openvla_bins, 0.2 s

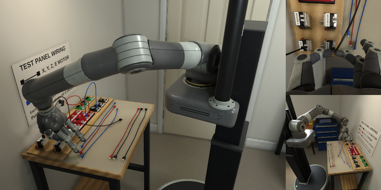R -361 196 989, 6 77 63, 96 13 -24, 5, tips 0 -15 158, 30 92 177, 0 12 161, -30 92 177. Base. Camera 694, -1 -89 -45

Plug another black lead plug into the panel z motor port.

128 129 129 128 128 128 10 128 122 131 128 129 128 128 136 132 128 129 128 128 128 128
